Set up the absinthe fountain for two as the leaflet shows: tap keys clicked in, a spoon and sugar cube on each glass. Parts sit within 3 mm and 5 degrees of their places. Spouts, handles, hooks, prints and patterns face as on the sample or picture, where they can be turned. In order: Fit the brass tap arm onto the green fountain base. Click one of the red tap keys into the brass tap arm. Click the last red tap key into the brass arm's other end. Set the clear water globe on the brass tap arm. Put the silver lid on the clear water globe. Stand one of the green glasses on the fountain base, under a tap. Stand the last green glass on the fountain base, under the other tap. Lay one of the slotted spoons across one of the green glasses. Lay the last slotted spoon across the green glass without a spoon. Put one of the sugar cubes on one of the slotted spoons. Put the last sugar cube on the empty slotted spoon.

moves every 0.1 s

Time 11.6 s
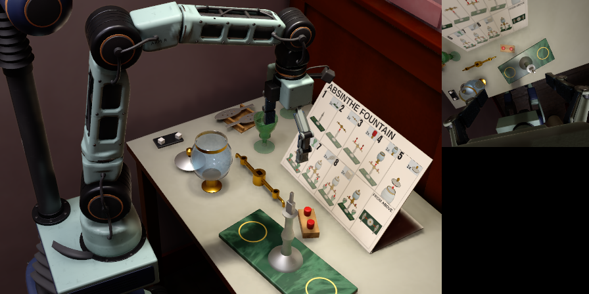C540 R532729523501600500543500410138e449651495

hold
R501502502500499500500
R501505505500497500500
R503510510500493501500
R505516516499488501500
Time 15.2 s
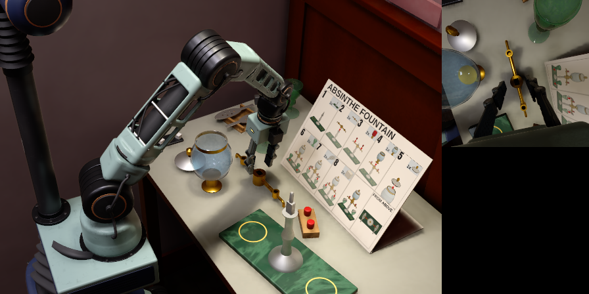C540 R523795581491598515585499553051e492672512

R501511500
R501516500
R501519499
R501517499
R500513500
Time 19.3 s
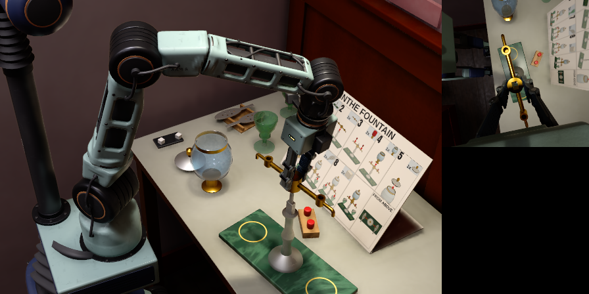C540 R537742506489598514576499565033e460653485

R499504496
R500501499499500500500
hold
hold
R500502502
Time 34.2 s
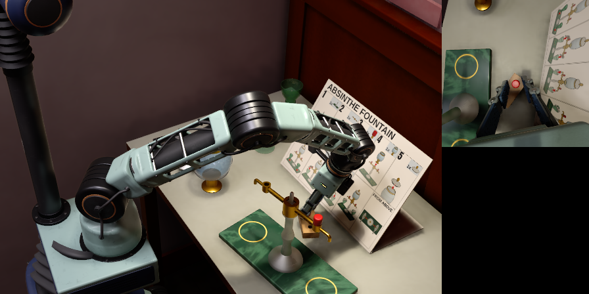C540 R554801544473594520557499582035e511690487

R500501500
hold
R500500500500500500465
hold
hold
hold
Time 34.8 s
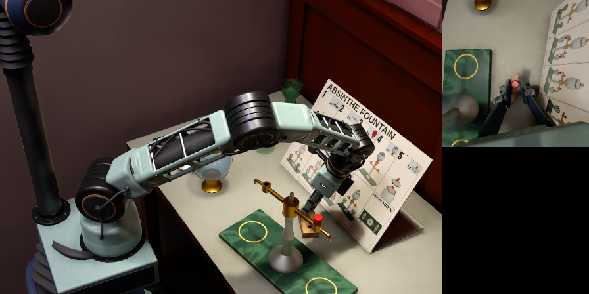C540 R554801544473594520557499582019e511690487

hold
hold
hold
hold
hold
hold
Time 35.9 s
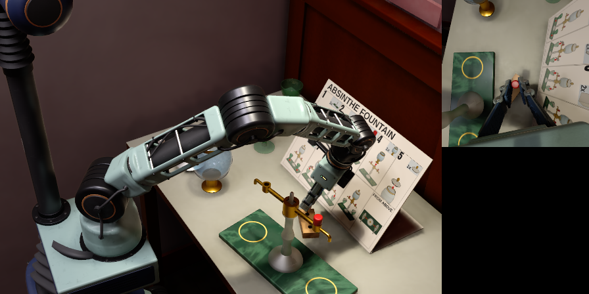C540 R554793543473594520557499582018e508686487

R485459489
R481455486
R480453485
R479453484
R479453483
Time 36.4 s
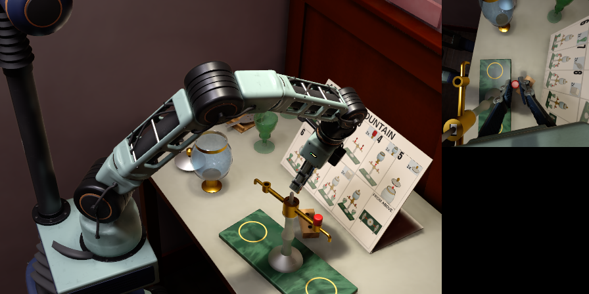C540 R544769536474594520557498582018e492670482

R477454482
R475457481
R471465480
R469475479
R473486483
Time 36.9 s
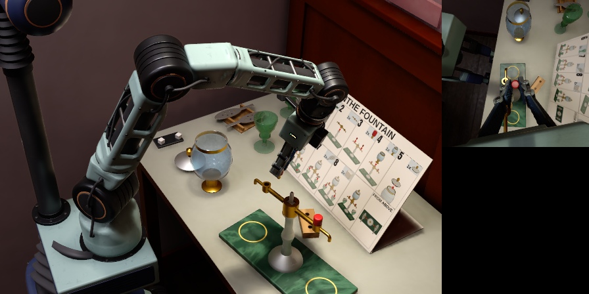C540 R530749525474594520557498582018e470657481

R481496488
R490502494
R496503497
R500502499
hold
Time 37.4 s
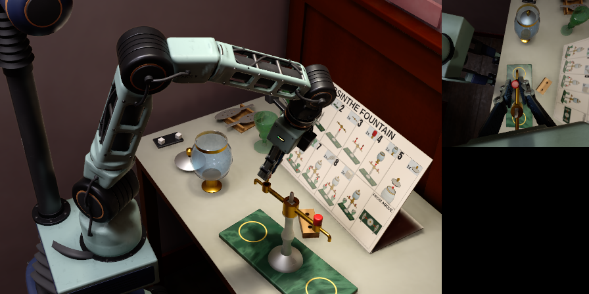C540 R524749521473594520557499582018e464655482

hold
hold
R500504501
R500509501500501500500
R500512500
R500512500
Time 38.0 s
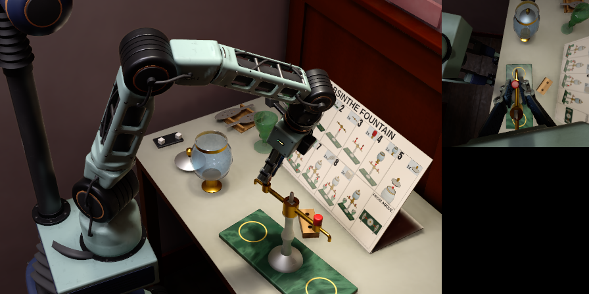C540 R524752521473594520558499582018e465655482

R500511500
R500509500
R500508501
R500507500
hold
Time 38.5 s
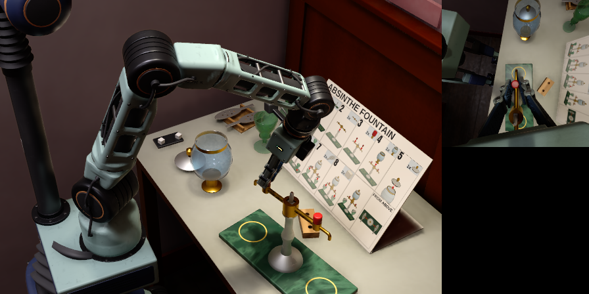C540 R524755522473594520558499582018e467656481

R500505499
R500501499
R501497499
R501495499
hold
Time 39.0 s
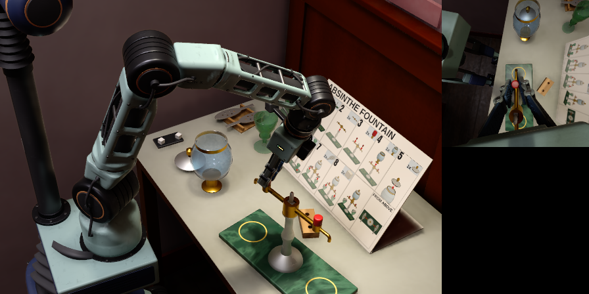C540 R524754522472594521558499582018e467656481

hold
hold
hold
R500500500499500499514
hold
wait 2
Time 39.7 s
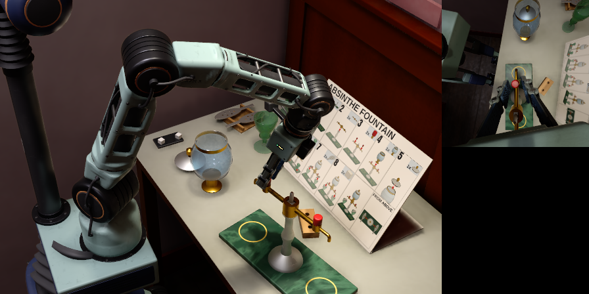C540 R524754522473594520558499582033e466656482

hold
hold
R499494500
R499488500
R499481503500499500500
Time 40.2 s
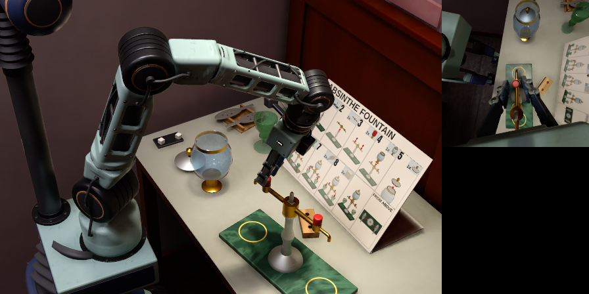C540 R524751522473594520558499582033e465655482

R498479508501498501500
R494485520501497501500
R489494531500496501540
R485503540500494501540
R483511545500493501540
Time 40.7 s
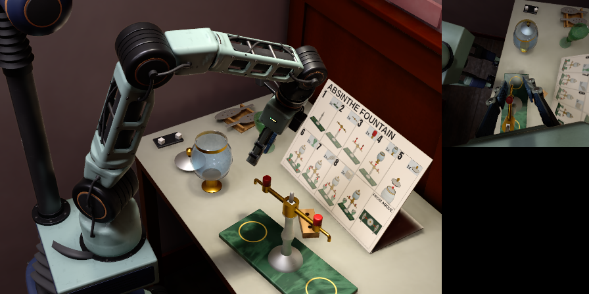C540 R518747537470594518551499586049e464654486

R482516546500494500540
R481517546500494498540
R479517543499494497540
R476517542499494496500
R472515540498495494500
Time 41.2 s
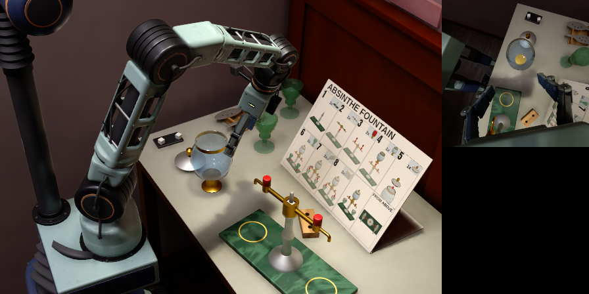C540 R506756560473595512540500591109e469656492

R469513537498495493500
R468511534498496493500
R471510529498497494500
R478509521499497495500
R485508514499498497500
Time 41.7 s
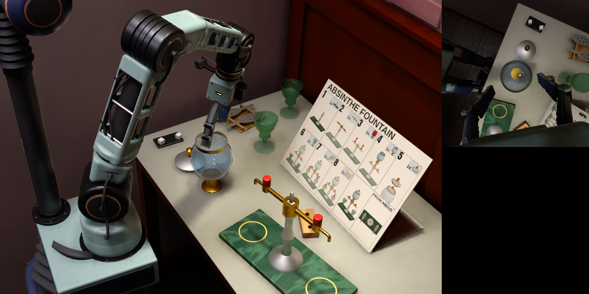C540 R491762575483598507534499594109e466655500

R493505506
R498503502
R500502500501500500500
hold
hold
hold
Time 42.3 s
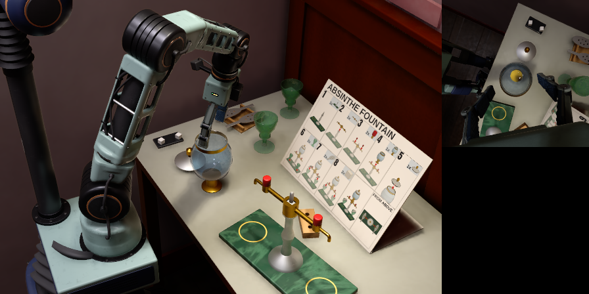C540 R490763576484598507534499594109e466656501

R500503500
R499507500
R499512500
R500514500
R501513499499500499500e509504501
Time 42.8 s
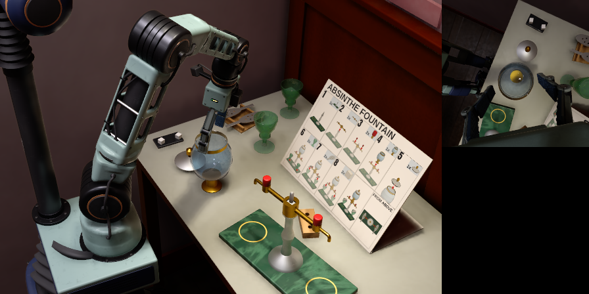C540 R490769576484598507534499594109e469657502

R500509500
R500505500
hold
hold
R500500500500500500460
R500500500500500500460
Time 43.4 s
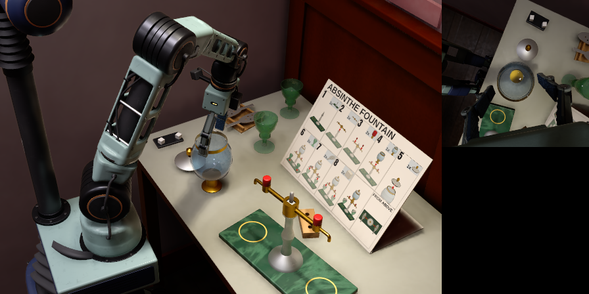C540 R490770576484599506534500594109e471658502

R500500500500500500460
R500500500500500500460
R500500500500500500460
R500500500500500500490
R500500500500500500490
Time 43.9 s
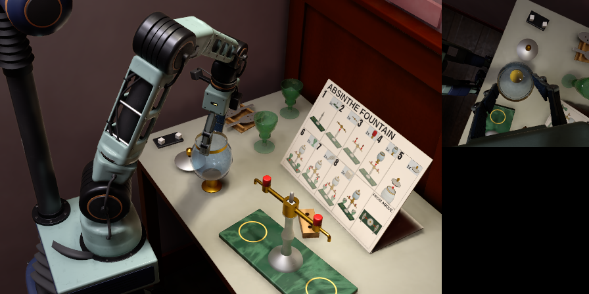C540 R490771576484599506534500594085e471658502

R500500500500500500490
hold
hold
R500494501
R501487500
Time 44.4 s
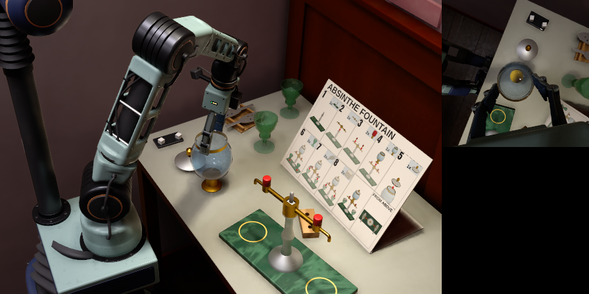C540 R490769576484599506534500594084e470657502

R504481498501501500500
R509477494501501501500
R519472488500502502500
R528468483501502501500
R533465478501503501500
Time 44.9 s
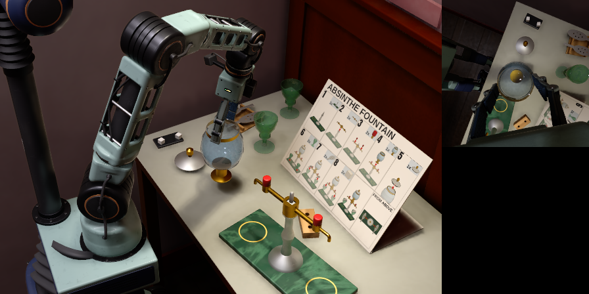C540 R499755571482598508536499593084e466655498

R534464476501504501500
R533464476501503502500
R533464475500503502500
R532464474500503501500
R531464473501503500500
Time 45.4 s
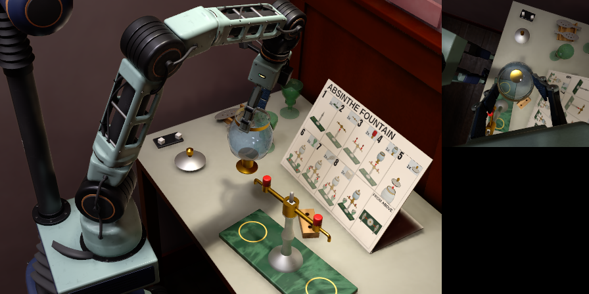C540 R517736557479597510542500591084e466655493

R529463472501504500500
R527463470500504500500
R525464468499503499500
R522465466499503499500
R519467462500504499500
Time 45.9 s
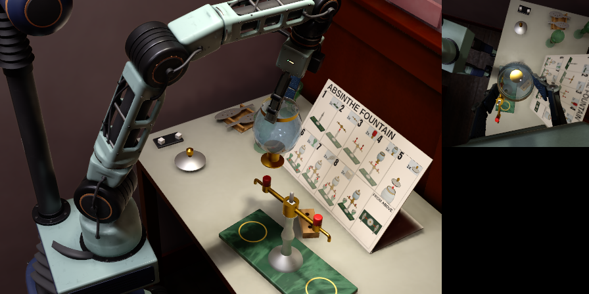C540 R531716540481598511548500588084e469656490

R517470459500504498500
R512473454499504498500
R508477452498505498500
R505484451498505498500
R502491454498504498500
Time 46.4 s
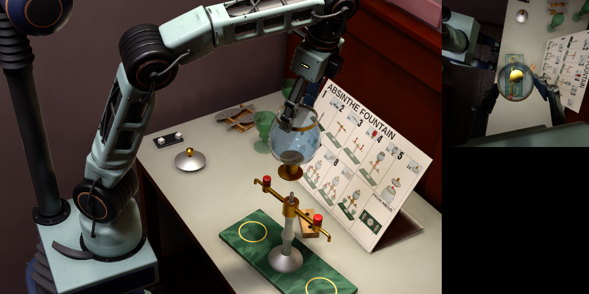C540 R537705515485598511555499583084e465655485

R499500464499503499500
R498506477499502499500
R499507490
R500504497
hold
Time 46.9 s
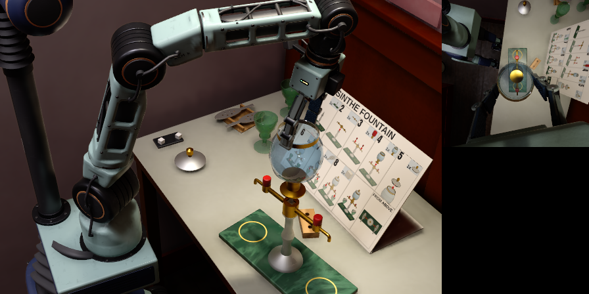C540 R537708506487599510557499582084e461654484

hold
hold
R499503501
R499508501
R499512501
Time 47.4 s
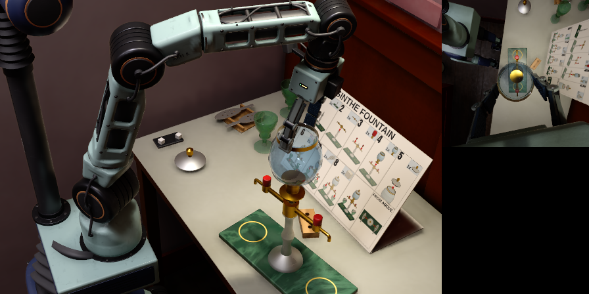C540 R537710506487599510557499582084e460654485

R500514500
R500513500
R500510500
R500505500
R499502500
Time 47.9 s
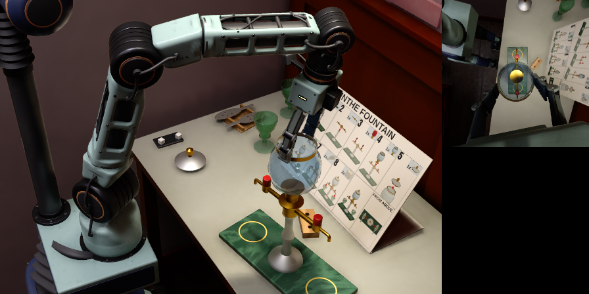C540 R537717506487599510557499582084e460653485

R500500500
hold
hold
R500501500500500500517
hold
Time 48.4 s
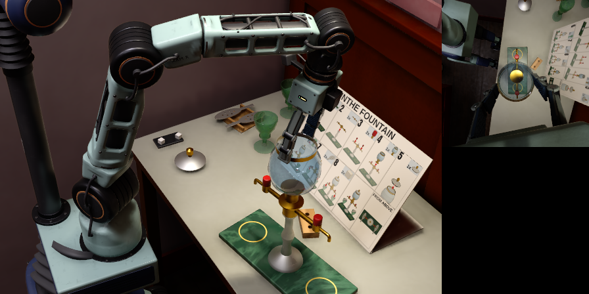C540 R537717506487599510557499582089e460653485

hold
hold
hold
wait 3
R500493500
R499486501
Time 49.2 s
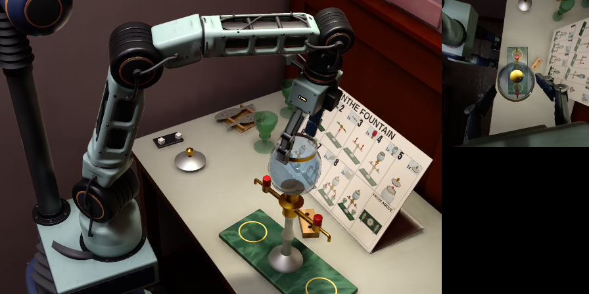C540 R537716506487599510557499582102e460653485

R499481508
R498479518500501501500
R495485532501501502500
R493494544502501502500
R491504551502502502500e507502504
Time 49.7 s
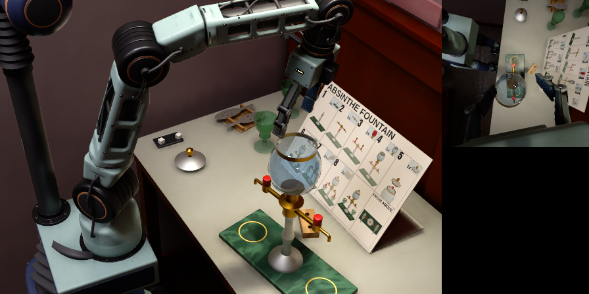C540 R534708519485598511558499581102e462654487

R489511552502502502500
R488518549502502502500
R486522547501502501460
R484526544501502501460
R482528543501502501460
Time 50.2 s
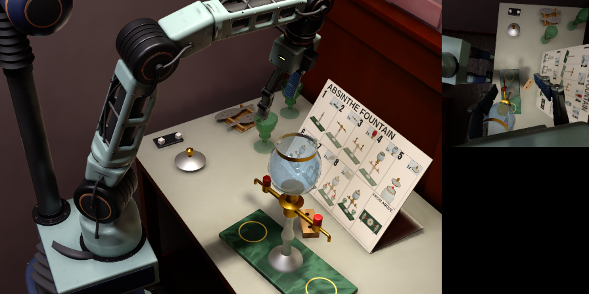C540 R527718546482598513561500579090e464655491

R480531540501502500460
R479533537501502500465
R477534534501502499500
R477534533501502499500
R475534532500503499500
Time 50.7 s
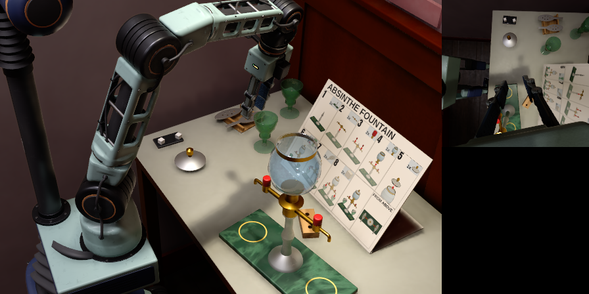C540 R515736566483597515564500577041e465655495

R474535530500503499500
R473536529500503499500
R472536528500503499500
R471536528500503499500
R470535527500504499500
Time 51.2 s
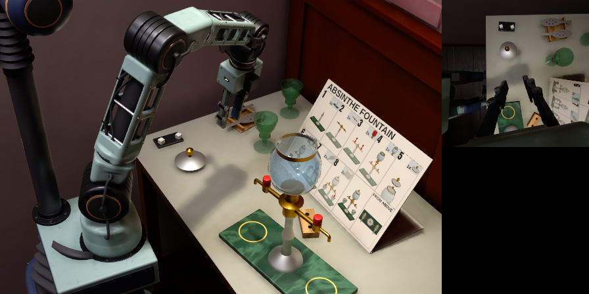C540 R499756581485598514569500573041e468656501

R469535526500504499500
R469535526500504499500
R469535525499504499500
R469536525499504499500
R471536523500503499500
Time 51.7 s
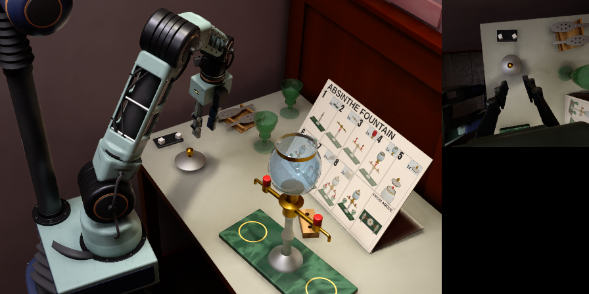C540 R482776595488598514574500567042e473661513

R474535520500503500500
R481528514
R488521509500502499500
R495513504
R498506501
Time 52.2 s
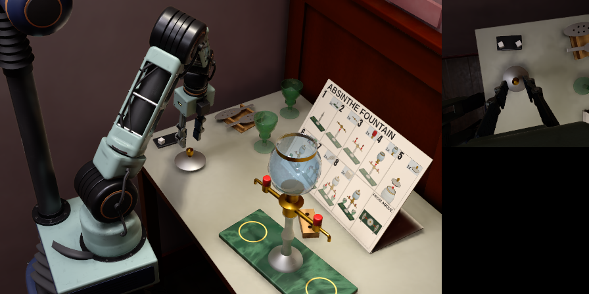C540 R473790602489599513577500564041e475666524

R500502500
hold
R500500500
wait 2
R500504499
R500510498
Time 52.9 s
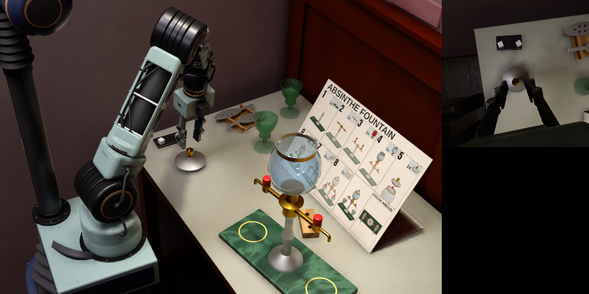C540 R473791602489598514577499564041e476666525

R500515498
R500517499
R500515500
R501511500
R500506500
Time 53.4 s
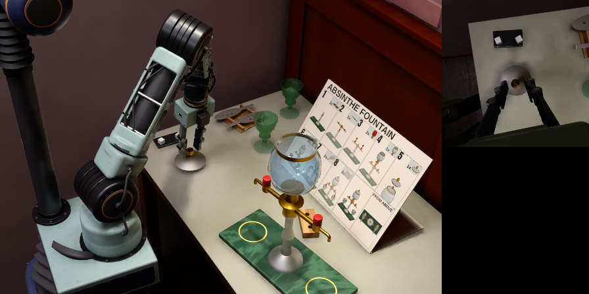C540 R473798601489598514577499564041e478669528

hold
R500500500
R500500500501500500460
hold
hold
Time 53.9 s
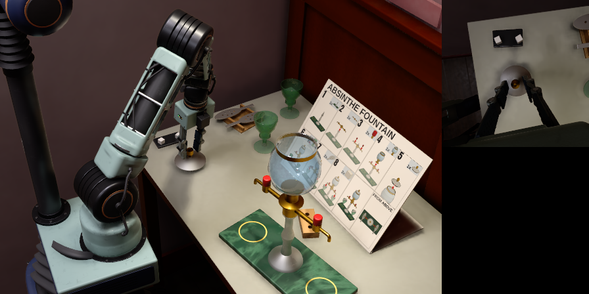C540 R473799601489598515577499564036e478669528

R500500500
hold
hold
hold
hold
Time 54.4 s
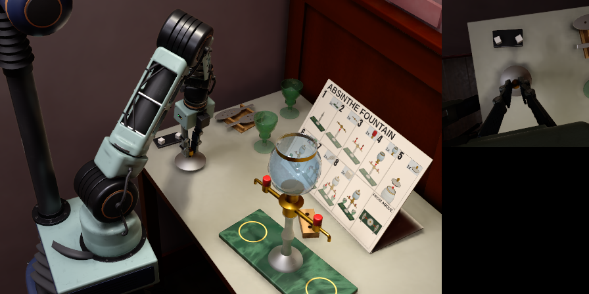C540 R473799601489598515577499564020e478669528

hold
hold
R500493500
R501485499
R504473498
